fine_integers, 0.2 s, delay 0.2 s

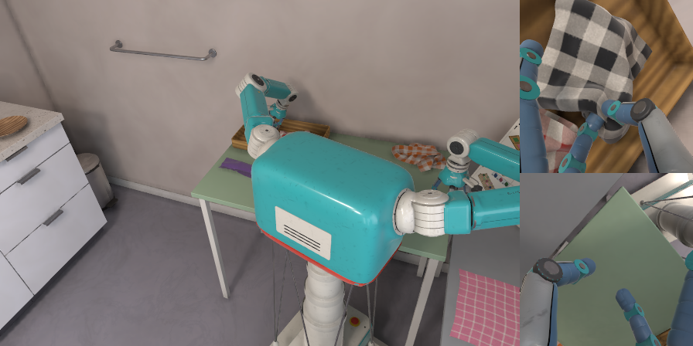R 320 -251 187, 0 0 -100, -28 96 0, 32, tips 0 -23 123, 96 0 108, 0 22 123, -96 0 108. L 491 635 79, -7 48 -87, -30 82 48, 0, tips 0 3 121, 75 0 122, 0 -10 123, -76 0 122. Base. Camera -735 -468 1095, 55 55 -62, 65 -75 -9
31956,-25104,18691,4503,-31056,-63,3162,0,-2262,12301,9646,0,10837,0,2240,12301,-9633,0,10848,49089,63450,7919,-4972,29912,7936,0,0,336,12075,7541,0,12200,0,-954,12317,-7563,0,12214,0,0,0

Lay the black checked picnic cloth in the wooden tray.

31960,-25111,18689,4504,-31059,-67,3138,0,-2263,12333,9570,0,10848,0,2315,12317,-9577,0,10847,47907,62328,6671,-4900,29939,7616,0,0,-2431,9540,7518,0,12211,0,3245,7903,-7553,0,12221,-2,-1,2
